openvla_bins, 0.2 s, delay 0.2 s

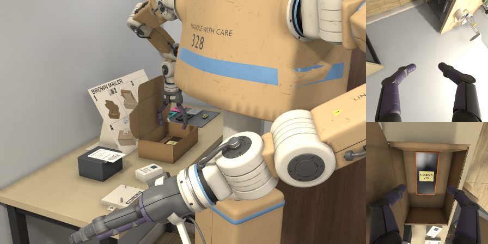R -44 10 1671, 1 94 33, 90 13 -41, 89, tips 0 -54 146, 0 52 147. L -125 157 561, -88 43 19, -29 -17 -94, 47, tips 0 33 146, 0 -32 147. Base. Camera 666, 0 -94 -33

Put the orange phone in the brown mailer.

128 146 135 128 128 128 181 128 128 128 128 128 128 128 128 128 128 128 128 96 128 128 128 128 128 128 128 128 128
